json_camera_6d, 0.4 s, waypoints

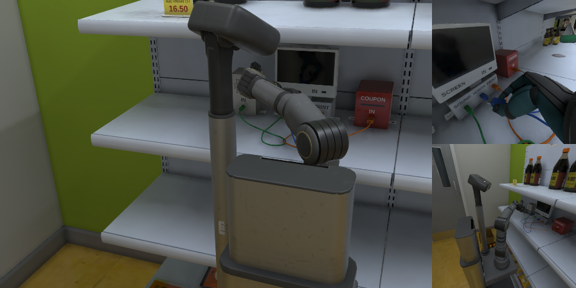R 211 -117 1416, 8 26 96, 100 0 -8, 5, tips 13 27 104, 13 51 105, 5 37 53. Base. Camera 593, -4 -91 -42
{"arm": {"position": [0.211, -0.117, 1.416], "rotation": [0.020, -0.966, 0.257, 0.997, 0.000, -0.079], "gripper": 0.005, "thumb": [0.013, 0.027, 0.104], "index": [0.013, 0.051, 0.105], "middle": [0.005, 0.037, 0.053]}, "base": [0.000, 0.000, 0.000]}

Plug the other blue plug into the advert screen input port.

{"arm": {"position": [0.306, -0.142, 1.438], "rotation": [0.211, -0.953, 0.216, 0.930, 0.127, -0.345], "gripper": 0.000, "thumb": [0.014, 0.040, 0.100], "index": [0.015, 0.038, 0.100], "middle": [0.005, 0.037, 0.053]}, "base": [0.000, 0.000, 0.000]}
